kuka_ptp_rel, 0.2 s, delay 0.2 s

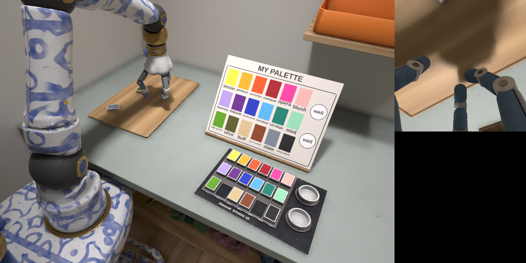R joints -15 15 -20 104 4 60 61, 485 -21 54, 2 -3 -100, 39 -92 3, 39, tips 0 -52 147, 13 7 147, -13 8 147. Torso joints 372. Base. Camera -199 -407 540, 72 26 -64, 37 -93 4

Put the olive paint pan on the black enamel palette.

PTP_REL {A1 -2.35, A2 3.14, A3 -0.15, A4 -3.61, A5 2.00, A6 0.51, A7 6.85}
GRIP(39.0)
